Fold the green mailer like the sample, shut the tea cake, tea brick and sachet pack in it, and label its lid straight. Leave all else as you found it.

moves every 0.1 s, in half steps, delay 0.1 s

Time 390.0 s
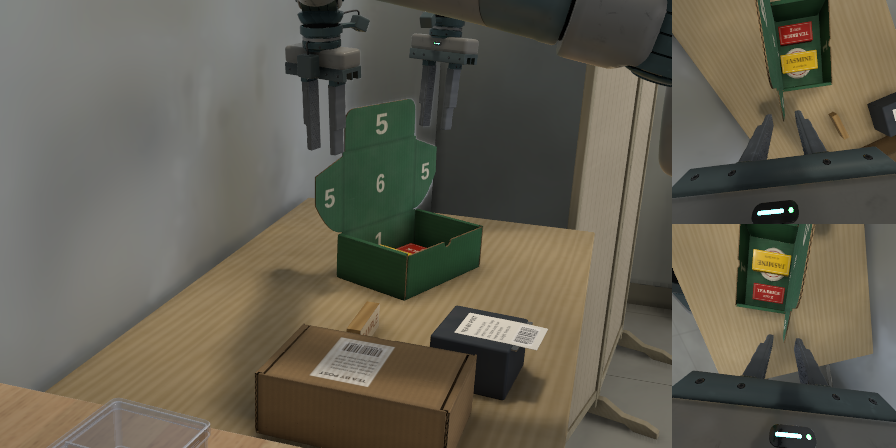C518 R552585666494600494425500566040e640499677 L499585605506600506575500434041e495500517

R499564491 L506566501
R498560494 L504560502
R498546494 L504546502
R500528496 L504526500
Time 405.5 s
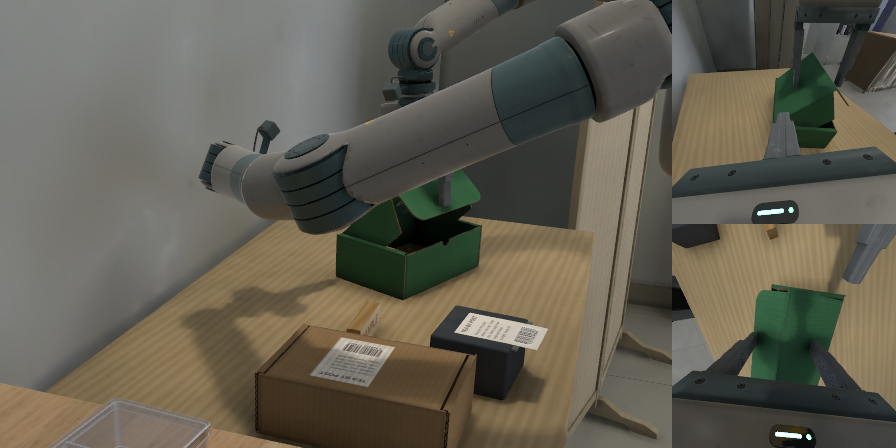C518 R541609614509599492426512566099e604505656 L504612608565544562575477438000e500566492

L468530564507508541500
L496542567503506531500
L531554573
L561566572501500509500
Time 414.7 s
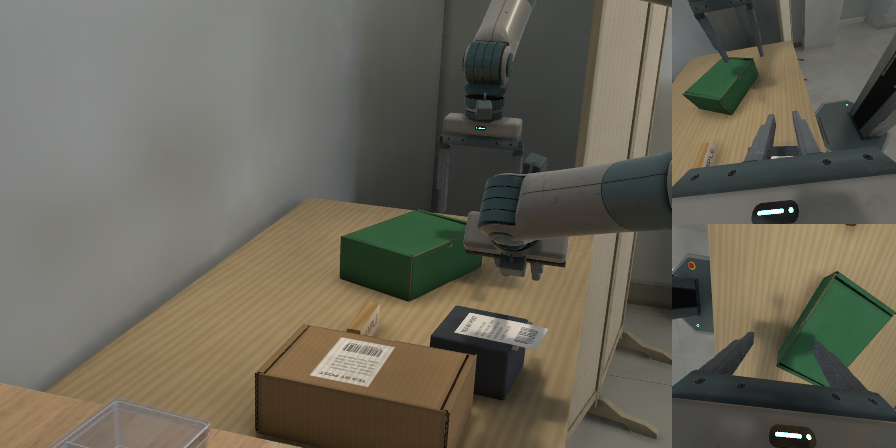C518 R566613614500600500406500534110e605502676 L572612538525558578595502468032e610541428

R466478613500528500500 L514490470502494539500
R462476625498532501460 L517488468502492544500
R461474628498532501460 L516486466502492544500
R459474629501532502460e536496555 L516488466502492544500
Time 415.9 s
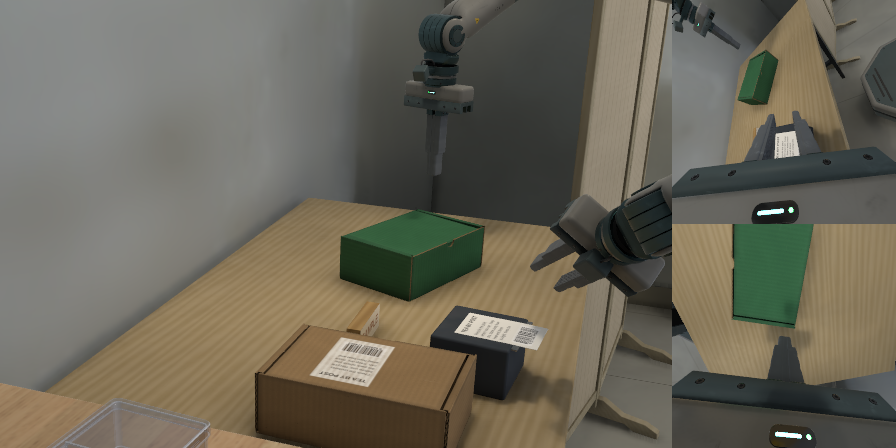C518 R552606654500600500424500564000e617501696 L577607523475555580575563480032e633515416

Re498500497 L510494486499498520500e546518487
Re498500497 L509492485500498519500e553524487
Re499502498 L510492486500498519500e556530487
L510492486502498518500e555532489
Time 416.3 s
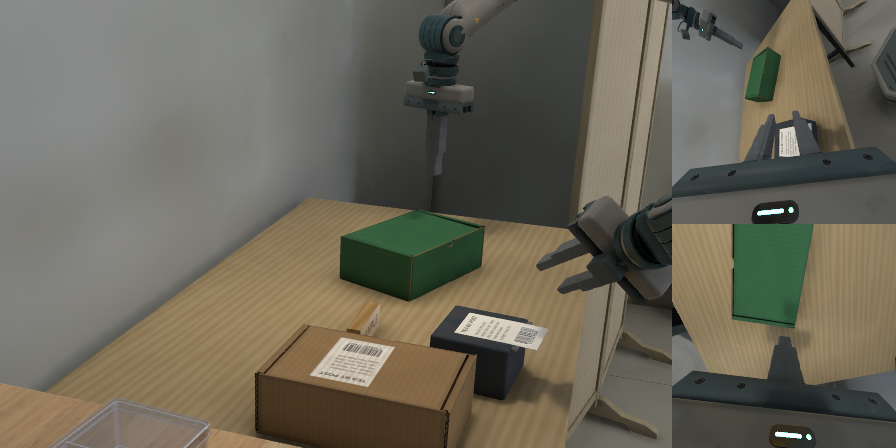C518 R552606654500600500424500564000e617501696 L578606520468552579568571481032e642519414

Re499504498 L510494489501496516500e556534490
L508494487502496518500e558536491
L511490484501496523500e582552494
L513486475502496532500e612566497
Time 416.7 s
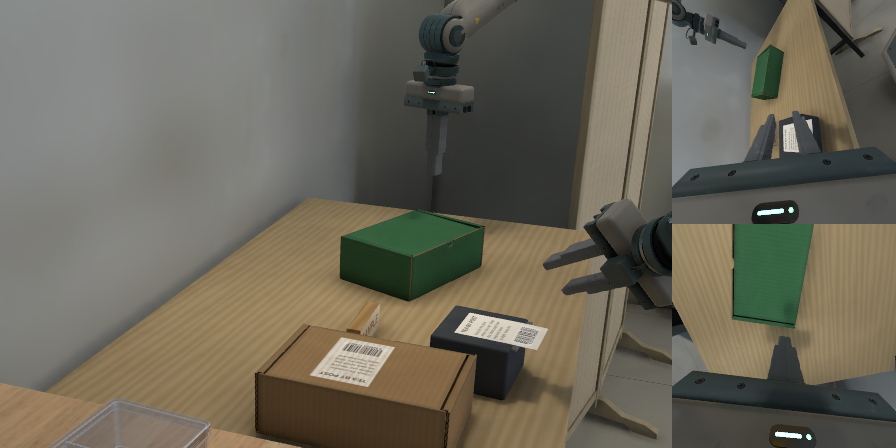C518 R552606654500600500424500564000e617501696 L579605518462549579562577482032e650523413

L516484470503494538500e639590508
L520482468503494541500e661604520
L520482468502492544500e669622541
L519482466502492544500e670636564
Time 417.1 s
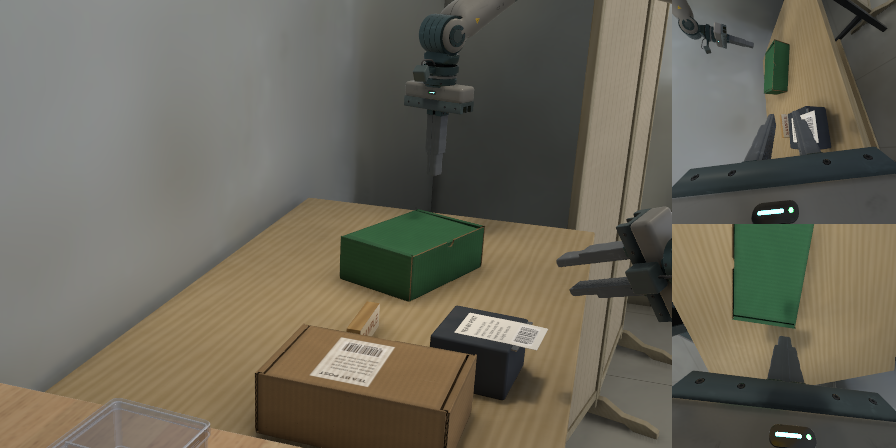C518 R552606654500600500423500564000e617501695 L582603513450538578545588485032e672535413

L515486476503494534500e631614563
L510492486e575570542
Le526530519
hold
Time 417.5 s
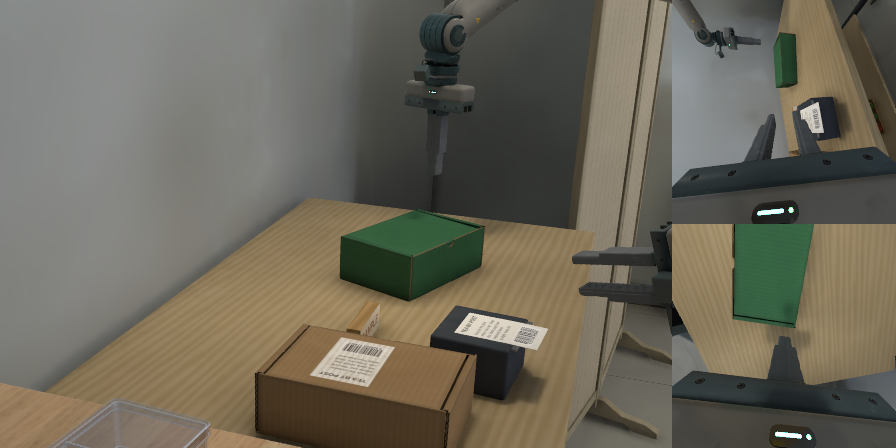C518 R552606654500600500424500564000e617501695 L584601509442528577528595487032e695554422

hold
L503498501
hold
hold
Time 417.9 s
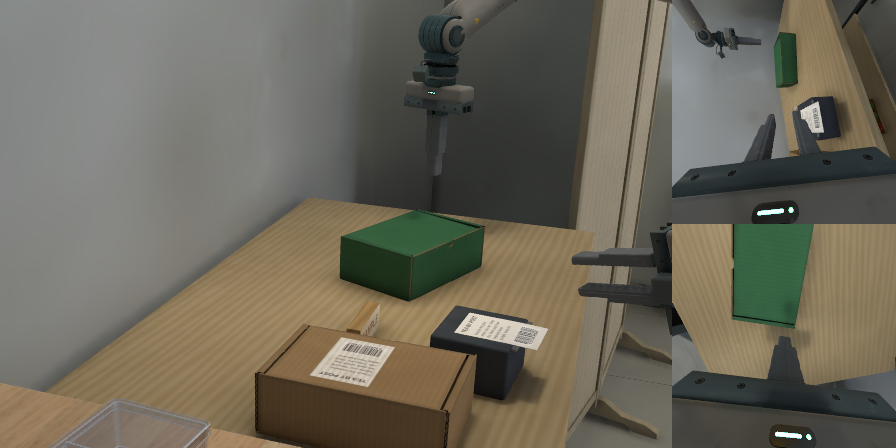C518 R552606654500600500424500564000e617501695 L584601509442527577528595487032e696555423

L504498502
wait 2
L503508501491494489500
L500516500483490480500
L499520503479488475500
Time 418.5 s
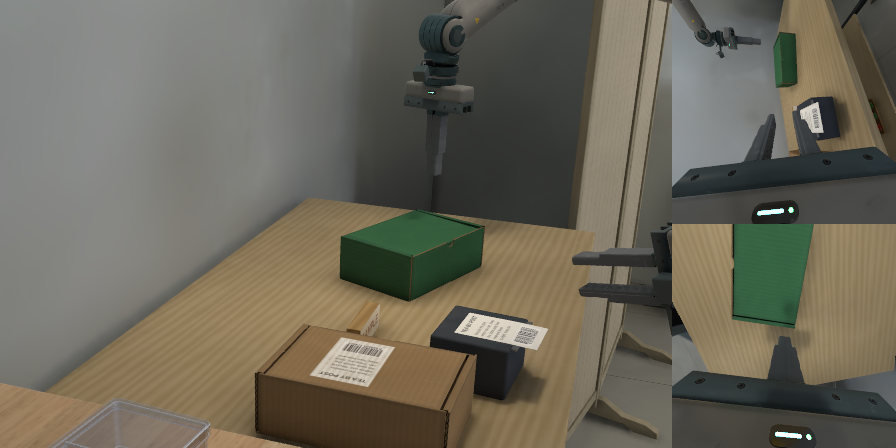C518 R552606654500600500424500564000e617501695 L584601509442529576530595487032e695553422

L499518503480488477500
L499514503483488480500
L500520504487490484500e370402479
L502528506490490488500e385438491
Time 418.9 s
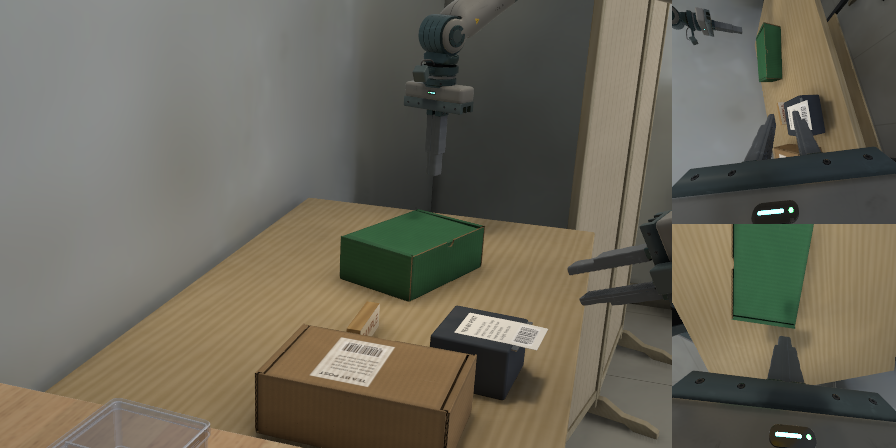C518 R552606654500600500423500564000e617501695 L583605509442547567545587478032e671527412

L500532507495492496500e424482497
L498528504499496503500e474520500
L498530497501496509500e481528503
L498526497503498512500e452508503
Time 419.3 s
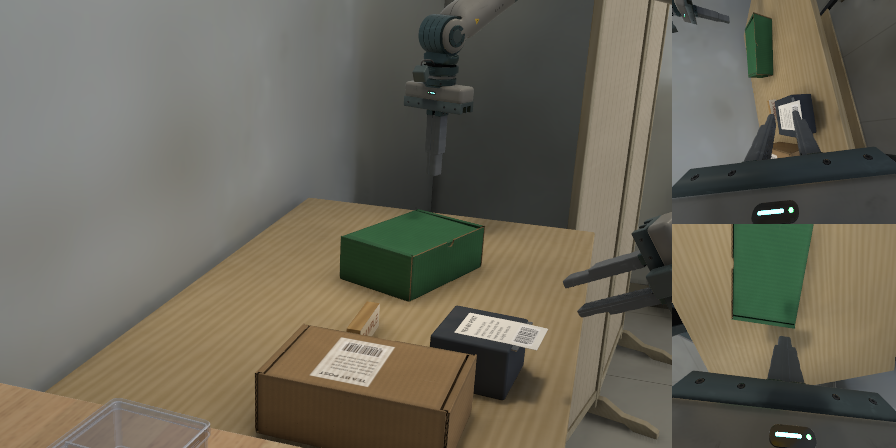C518 R552606654500600500424500564000e617501695 L583610509441551563548585477032e663525412

L500524500506502513500e412486504
L502520506509504513500e388478508
L501526509512504518500e357490519
L501536509514504525500e332514535
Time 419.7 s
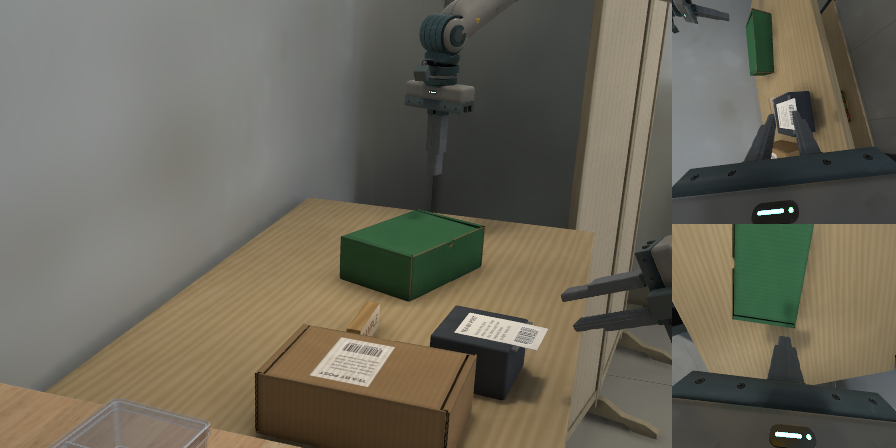C518 R552606654500600500424500564000e617501695 L582614509437545564542588480032e653525412

L503540508515504526500
L503530505513504520500
hold
L504502502
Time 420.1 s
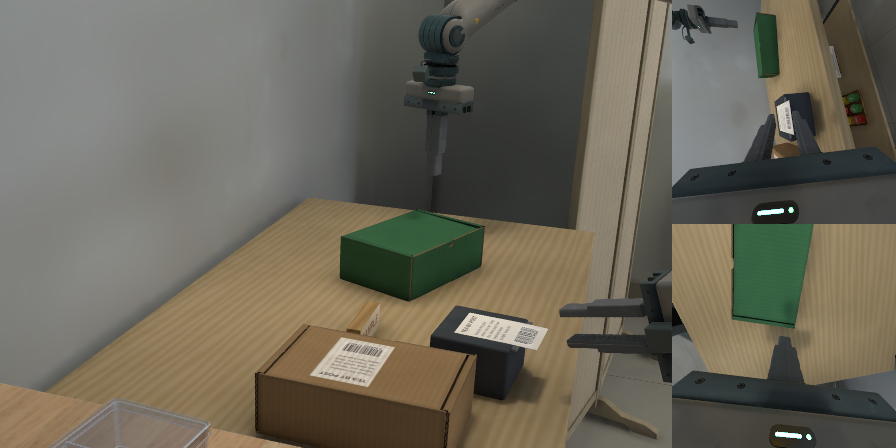C518 R552606654500600500424500564000e617501695 L582621510434531569530594486032e628528418

hold
hold
hold
hold
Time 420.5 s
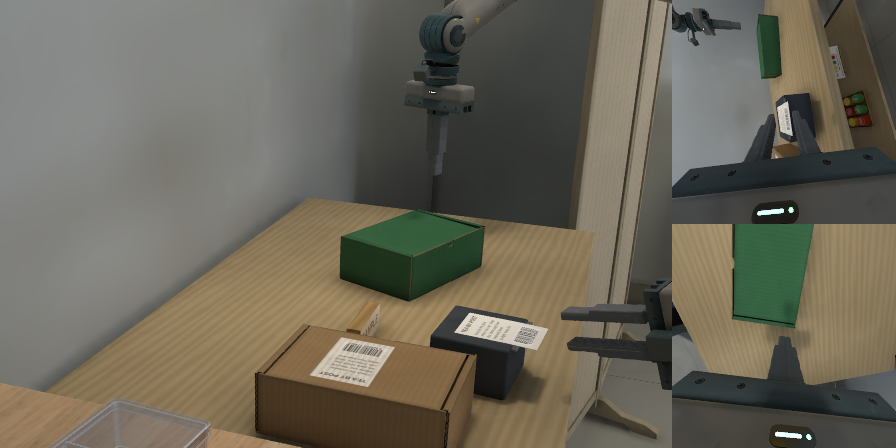C518 R552606654500600500424500564000e617501696 L582621510434529569528595487032e625529419

hold
L498498501
hold
hold
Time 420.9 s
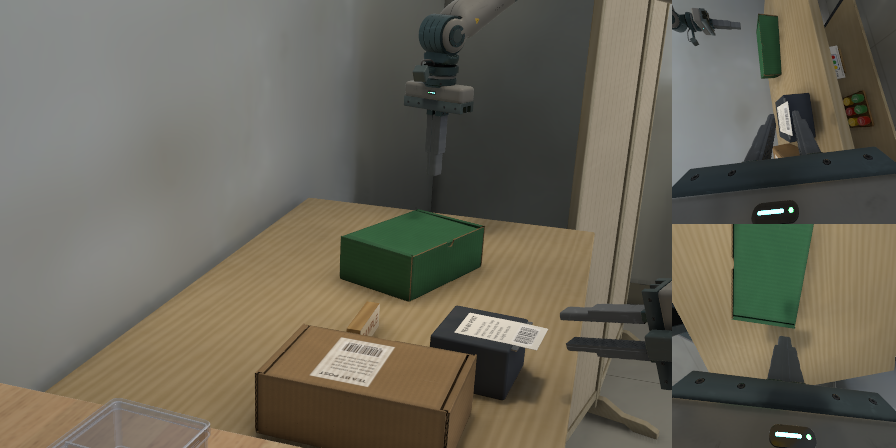C518 R552606654500600500424500564000e617501696 L582621510434529569528595487032e625529419

hold
L499500503
L483510511
L464522518e463524519
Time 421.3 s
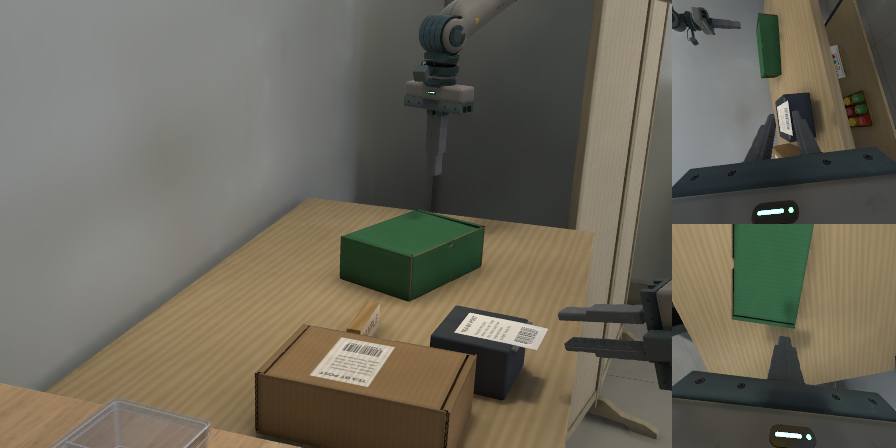C518 R552606654500600500424500564000e617501696 L581621510434529569528595487032e625529419

L454526525e459530522
L456522524e469528518
L467512519e478522514
L479506511e488512508
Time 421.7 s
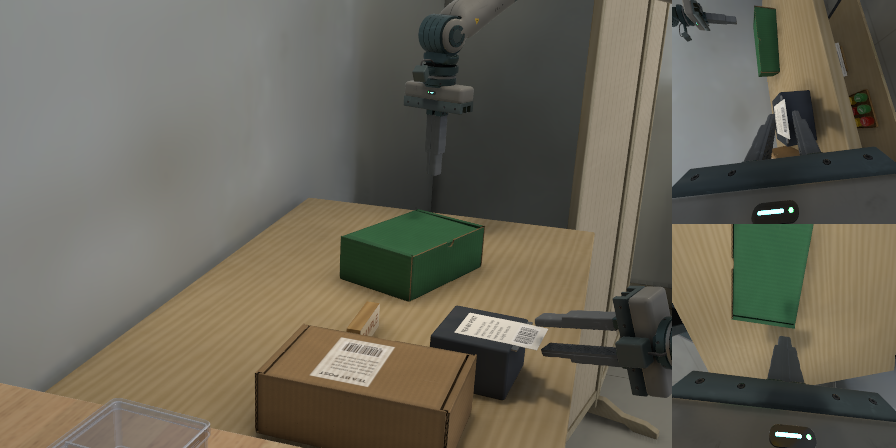C518 R552606654500600500424500564000e617501695 L574625514434529569528595487032e619533422

L490502507
hold
hold
L501498502498500501468
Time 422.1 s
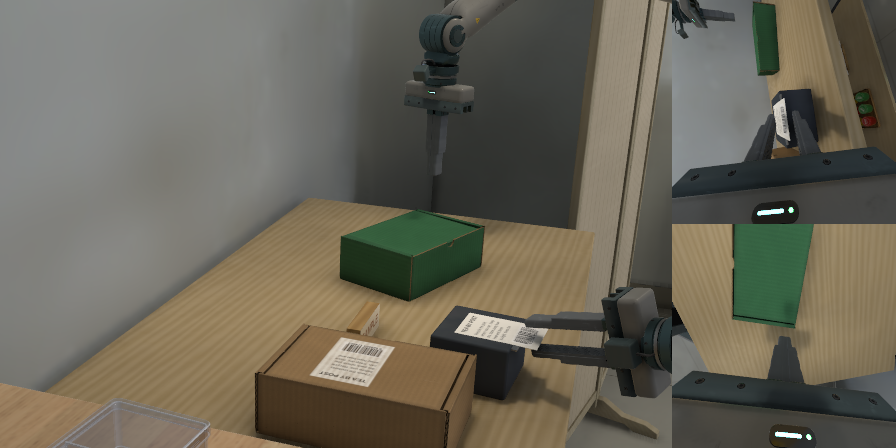C518 R552606654500600500424500564000e617500696 L572626515434529569528595487032e617535423

hold
hold
hold
L504506500498500497500
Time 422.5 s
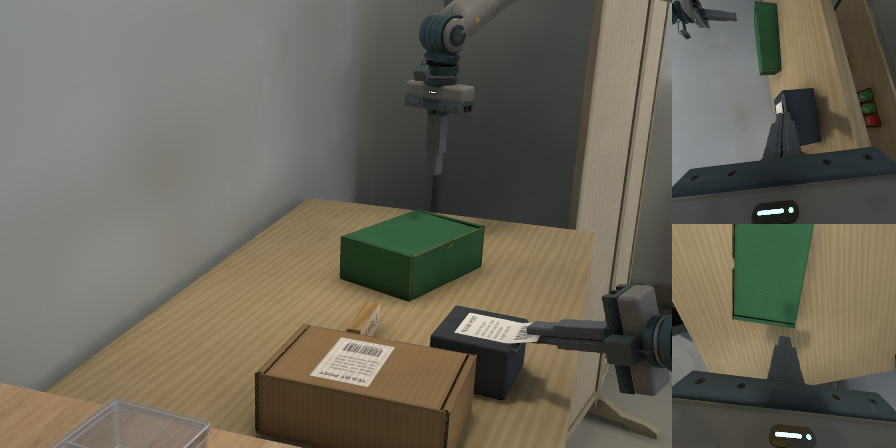C518 R552606654500600500424500564000e617500695 L571625515433527569526596488000e617535423

L506496498
L508482497
L514454496
L519422492
